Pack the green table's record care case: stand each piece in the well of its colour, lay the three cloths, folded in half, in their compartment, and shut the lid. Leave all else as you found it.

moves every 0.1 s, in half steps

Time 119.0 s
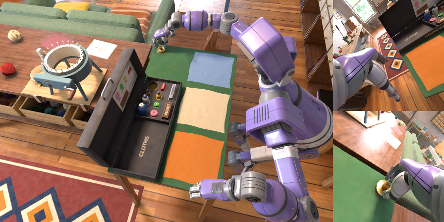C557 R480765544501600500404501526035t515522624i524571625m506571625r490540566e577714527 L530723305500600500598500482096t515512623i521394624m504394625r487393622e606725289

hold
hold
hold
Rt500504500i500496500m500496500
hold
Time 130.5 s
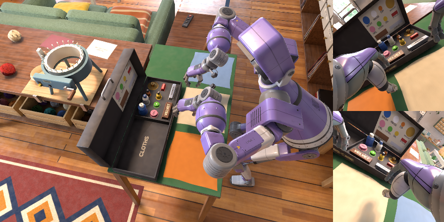C557 R525749451499600495403500525027t515526624i524568625m507568625r490540566e568701521 L514749407501600505597500475062t515491625i521415626m504414625r488414622e537692323

B499500500
B491498500
R500500500 B476496500
B461493500
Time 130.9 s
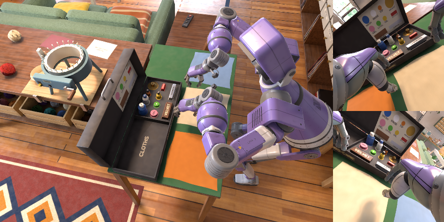C557 R528749451500600495403501525027t515526624i524568625m507568625r490540566e572701521 L517750407502600505597499475062t515491625i521415626m504414625r488414622e541692323

B455492500
B458492500
B472495500
hold
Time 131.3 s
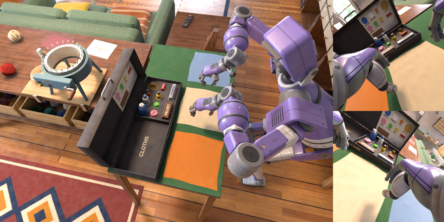C557 R547748451499600495403500525027t515526624i524568625m507568625r490540566e589701521 L535749407501600505597500475062t515491625i521415626m504414625r488414622e558692323

hold
hold
hold
hold
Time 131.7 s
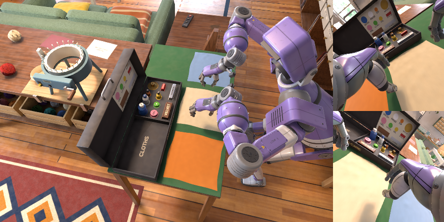C557 R546749451499600495403501525027t515526624i524568625m507568625r490540566e589701521 L534749407502600505597500475062t515491625i521415626m504414625r488414622e558692323

hold
hold
Ri500501500
Rt500494502i500508502m500504501r500499502
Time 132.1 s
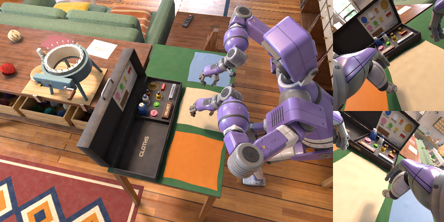C557 R546749451499600495403501525027t515526624i524568625m507568625r490540566e589701521 L534749407501600505597500475062t515491625i521415626m504414625r488414622e558692323

Rt500482502i499520502m499515502r500497517
Rt500471500i498531500m498522502r498517545
Rt500469497i497529497m498532499r496550553
Rt500477497i498519497m498525498r497566537
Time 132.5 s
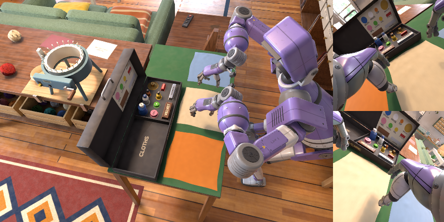C557 R546749451499600495403501525088t515496625i522601626m505596627r487567618e589701521 L534749407501600505597500475062t515491625i521415626m504414625r488414622e558692323

Rm499516498r500546514
Rr501522500
Rr500510498
R500504500t500503501i500493501m500496500r500500498 L500504500
